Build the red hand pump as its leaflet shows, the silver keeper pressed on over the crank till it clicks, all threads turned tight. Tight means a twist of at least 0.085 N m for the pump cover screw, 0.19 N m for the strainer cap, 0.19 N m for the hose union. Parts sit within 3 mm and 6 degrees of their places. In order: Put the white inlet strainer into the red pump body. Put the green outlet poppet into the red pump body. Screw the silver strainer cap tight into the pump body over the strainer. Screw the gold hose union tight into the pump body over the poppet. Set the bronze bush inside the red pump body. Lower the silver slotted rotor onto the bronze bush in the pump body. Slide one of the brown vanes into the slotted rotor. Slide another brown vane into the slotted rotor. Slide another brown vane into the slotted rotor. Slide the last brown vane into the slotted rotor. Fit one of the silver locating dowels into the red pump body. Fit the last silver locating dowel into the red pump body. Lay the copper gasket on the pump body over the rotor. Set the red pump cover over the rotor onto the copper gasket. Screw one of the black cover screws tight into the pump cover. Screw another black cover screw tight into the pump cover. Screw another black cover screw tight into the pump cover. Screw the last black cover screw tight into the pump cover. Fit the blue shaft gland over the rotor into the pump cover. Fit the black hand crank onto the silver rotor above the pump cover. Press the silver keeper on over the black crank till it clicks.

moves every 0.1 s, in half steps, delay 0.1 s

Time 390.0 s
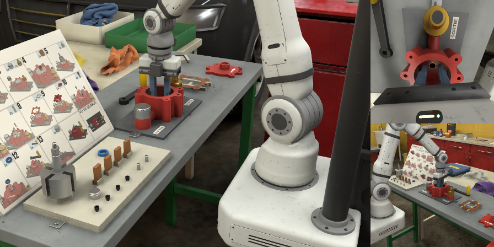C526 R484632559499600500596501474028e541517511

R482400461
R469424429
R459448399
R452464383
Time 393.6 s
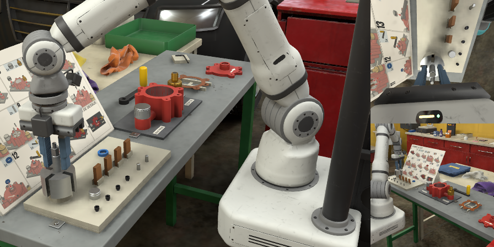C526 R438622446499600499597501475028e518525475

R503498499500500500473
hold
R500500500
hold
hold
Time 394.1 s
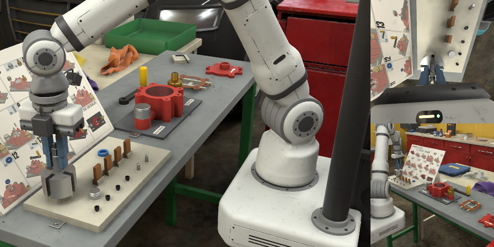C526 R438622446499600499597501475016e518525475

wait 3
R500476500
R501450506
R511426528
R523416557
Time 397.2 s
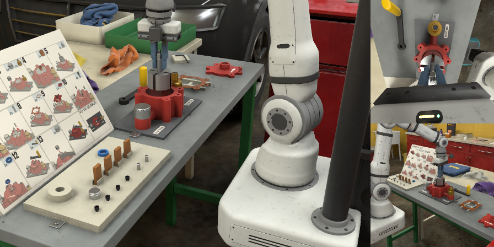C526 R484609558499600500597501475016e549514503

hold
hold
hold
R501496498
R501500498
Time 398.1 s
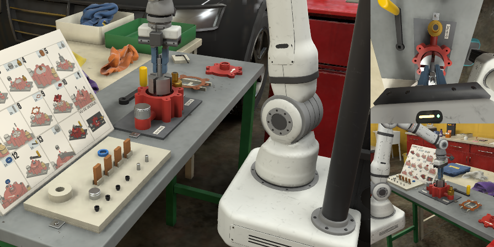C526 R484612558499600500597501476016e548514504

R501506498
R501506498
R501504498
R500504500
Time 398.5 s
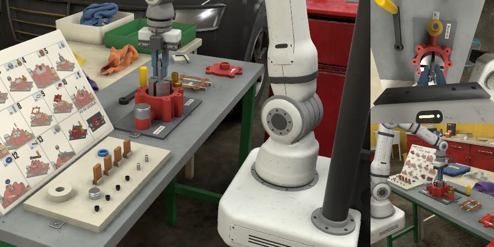C526 R484615558499600500597501476016e548515505

R502504501
R502504501
R503504499
R502504501
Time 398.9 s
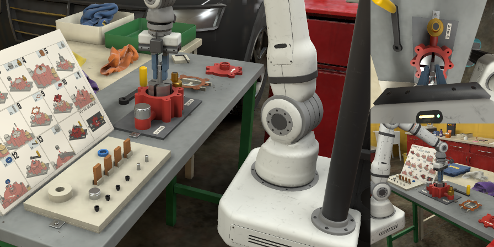C526 R484617559499600500597501476016e547515506

R502506501
R502506501
R501506498
R501504498
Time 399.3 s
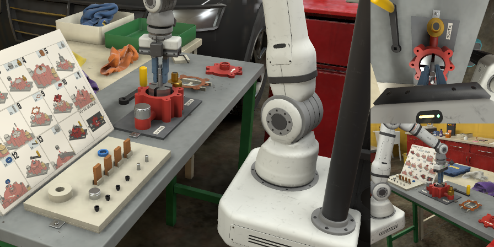C526 R484620559499600500597501476016e546515506

R501504498
R501504498
R500504500
R500504500
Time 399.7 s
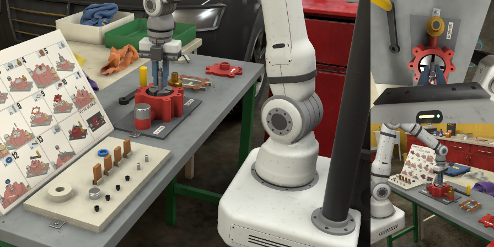C526 R484622559499600500597501476016e545516507

R502502501
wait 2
R501494498
hold
R501500498500500500510
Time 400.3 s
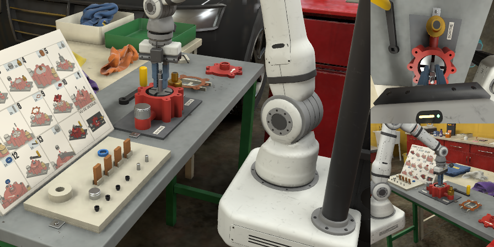C526 R484623559499600500597501476016e544516508

R501500498500500500505
hold
hold
hold
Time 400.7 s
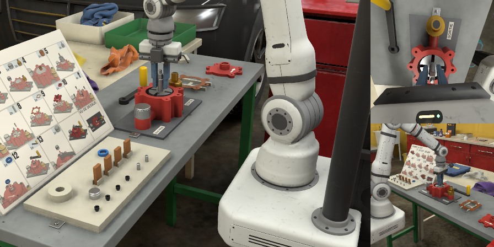C526 R484623559499600500597501476021e544516508

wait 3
R500472500
R500442500
R498414499
R498410492500502500500
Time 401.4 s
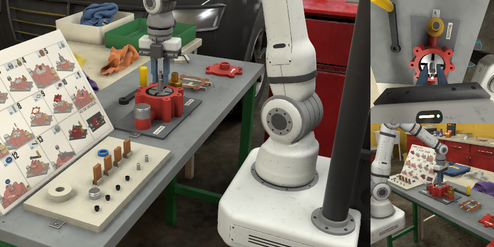C526 R484618559499600500597501476021e546515506

R492432464500504500500
R484466431500506500500
R476496398500506500500
R471512380500506500500
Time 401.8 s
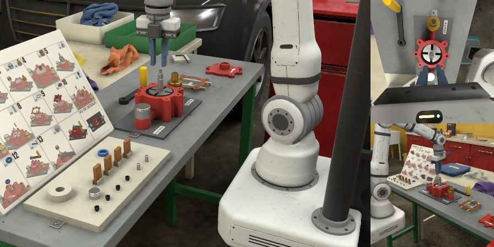C526 R483605552499600501597501474021e552513500

R470522371497508501500
R469526368497508501500
R469530368497508501500
R469532368499508502500
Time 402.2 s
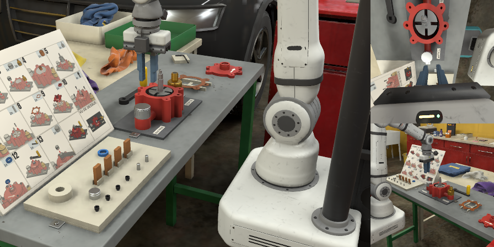C526 R477608527499600500595501469021e555513495

R470536371499508502500
R471538376497508501500
R476542391498508499500
R479546412498508499500
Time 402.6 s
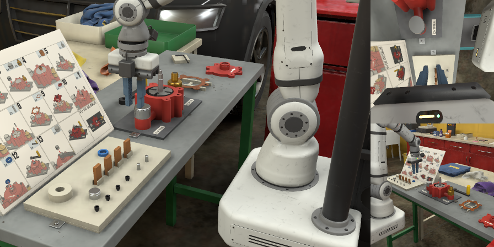C526 R471615501499600500593501464021e552513492

R485546444
R494544472
R498528492
hold
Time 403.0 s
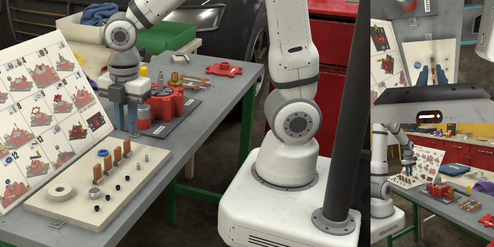C526 R468624488500600500592500461021e545514491

hold
R500500500
hold
R500506500
R501516498499502502500
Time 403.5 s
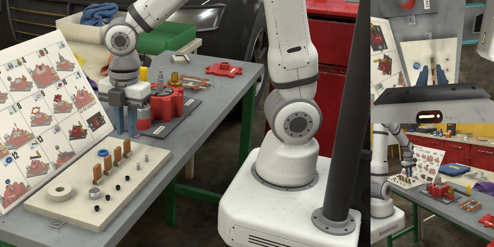C526 R468625488499600500592500461021e544514490

R499524497
R498524499500502500500
R500518500
hold
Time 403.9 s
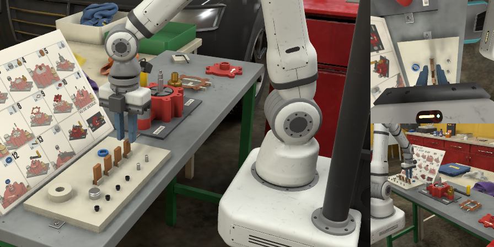C526 R467629488499600499591501459021e541515490

hold
R500500500
hold
R500500500500500500479
hold
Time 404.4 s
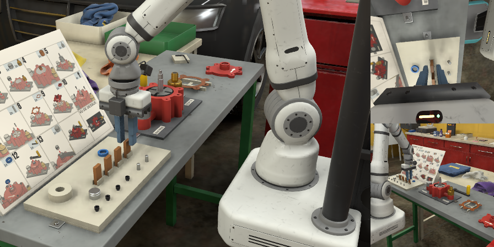C526 R467631488499600499591501459021e541515490

hold
hold
hold
hold
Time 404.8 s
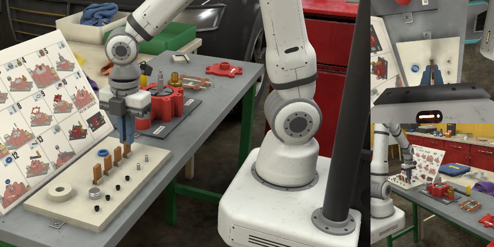C526 R467631488499600499591501459007e541515490

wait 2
R499476502
R501450506
R507428530
R513422558
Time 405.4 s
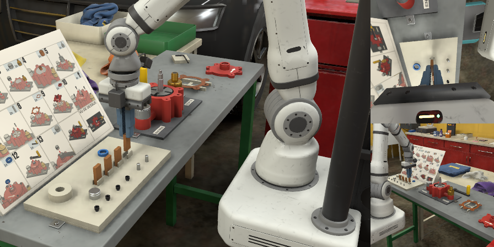C526 R468624489499600499591501459007e544514491

R521422588
R525426607
R530430618
R530434622
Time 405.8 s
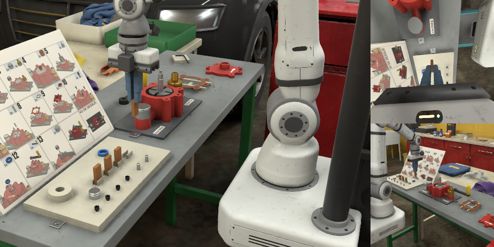C526 R472609507498600499591501459007e555513492

R530438622
R529442624
R531448625
R531454628
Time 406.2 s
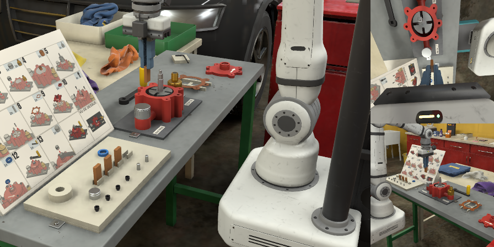C526 R478597531498600499591501459007e559513493

R532468631
R532488626
R527524604503498499500
R519558575
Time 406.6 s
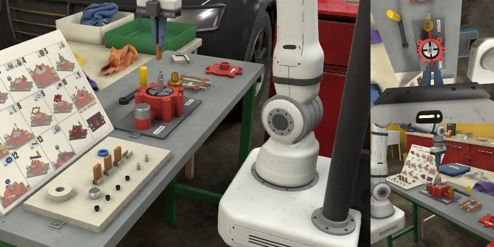C526 R484591556498600499591501459007e555513498

R511586542
R503598521
R503588507
R502566501
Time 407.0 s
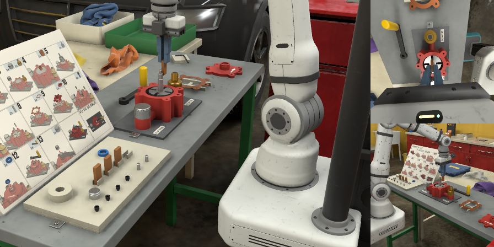C526 R486608564499600500592501460007e550514504

R501536498
hold
hold
hold
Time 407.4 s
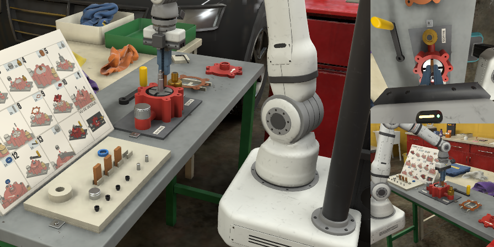C526 R486615564499600500592502460007e547515507

R500500500
R500504500
R500510500
R500512500
R500512500
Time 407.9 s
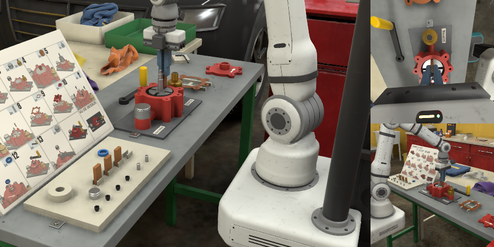C526 R486616564499600500592501460007e547515507

R500512500
R500512500
R500512500
R500512500
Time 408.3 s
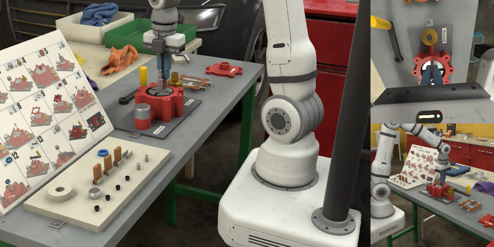C526 R486619564499600500592501460007e546515508

R500512500
R500512500
R500512500
R500512500
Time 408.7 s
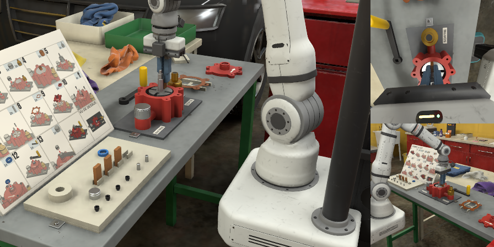C526 R486621564499600500592501460007e545516509

R500512500
R500512500
R501512498
R500512500
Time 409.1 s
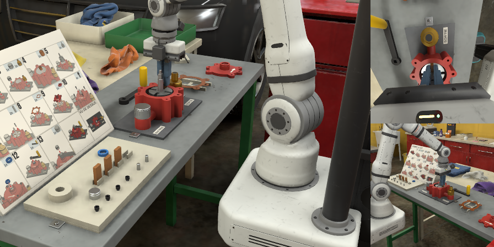C526 R486624564499600500592501460007e544516510

R500510500
R502508501
hold
hold
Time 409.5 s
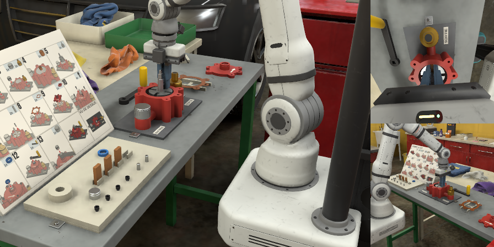C526 R486626564498600500592502460007e543516511

hold
R500498500500500500510
R500498500500500500506
hold
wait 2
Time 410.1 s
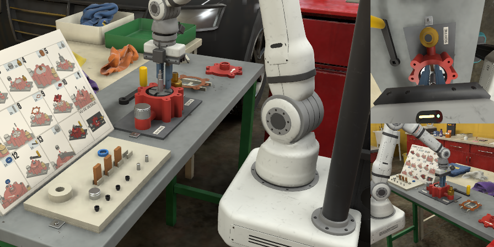C526 R486625564498600500592502460013e543516511

hold
R500472500500500500507
R499440497
R498404492500500500500
R496392481
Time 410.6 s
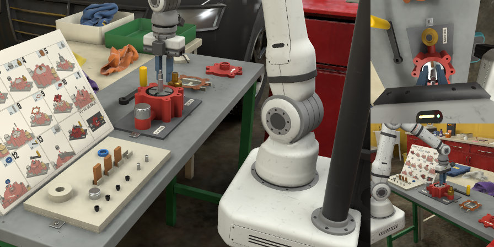C526 R486618564498600500592502460020e546516508

R486404458
R479430431
R472468400
R468496381
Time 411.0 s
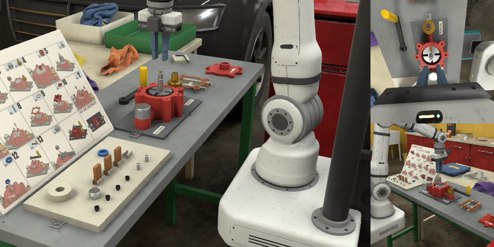C526 R483600553498600501592502460020e553513500

R467520371
R465530370
R466540373
R465544375
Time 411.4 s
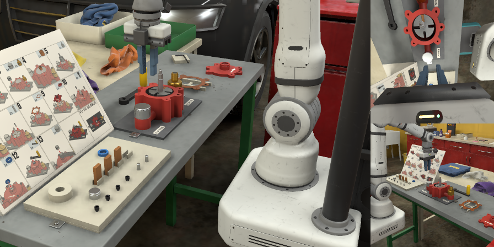C526 R477604528499600501592501460020e557513494

R465548375
R468548374
R467550376
R469552379
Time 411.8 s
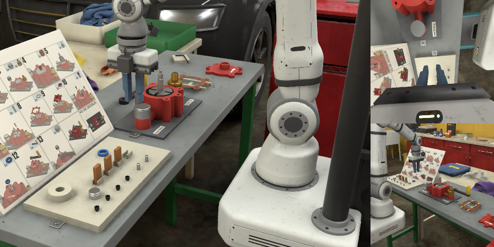C526 R470613503499600501592501460020e553513493

R471548392
R474544409
R481536432497500501500
R486530454
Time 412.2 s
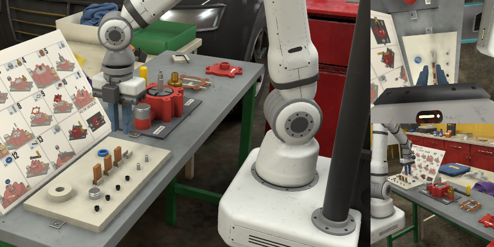C526 R464622483499600500592501460020e544514490

R493518477
hold
hold
hold
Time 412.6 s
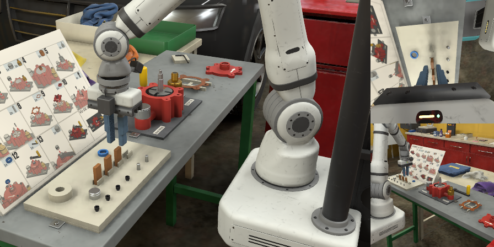C526 R463626478499600499592501460020e540515488

R500510500
R500522500500502500500
R500526500
R500522500
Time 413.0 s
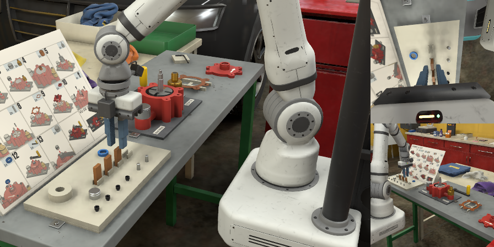C526 R463628478499600499591501459020e539516488

R501514498
hold
R500500500
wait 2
R500500500500500500480
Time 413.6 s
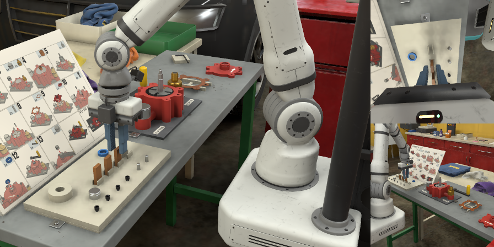C526 R463631478499600499591501459020e537516488

hold
hold
hold
hold
hold
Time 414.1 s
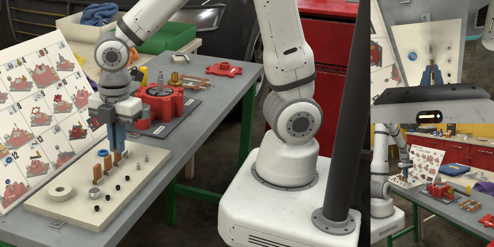C526 R463631478499600499591501459007e537516488

hold
hold
R500476500
R501450503500504500500
R504432519500520500500
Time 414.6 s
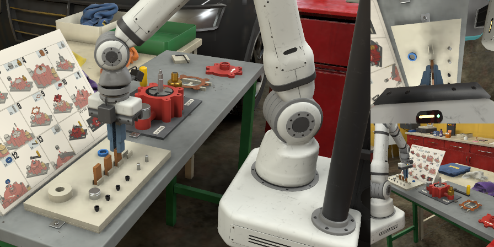C526 R463630478499600499591501459007e538516488

R507430542500538500500
R512440578500554500500
R518454610500562500500
R523468630501566498500
